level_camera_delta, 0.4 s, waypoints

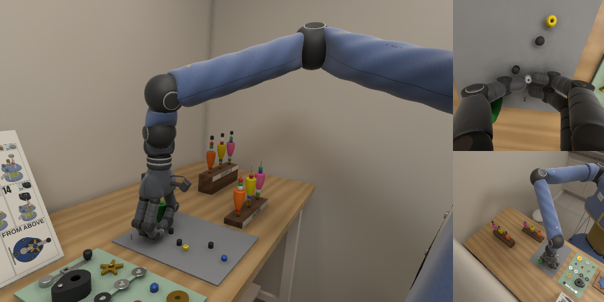R -149 387 689, 1 100 0, -39 0 -92, 5, tips 0 -16 158, 15 13 160, -15 10 160. Base. Camera 393, 2 22 97, 100 -7 0

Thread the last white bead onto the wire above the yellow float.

R509449507500493500498t500501500i500499500m500501500 B500500500
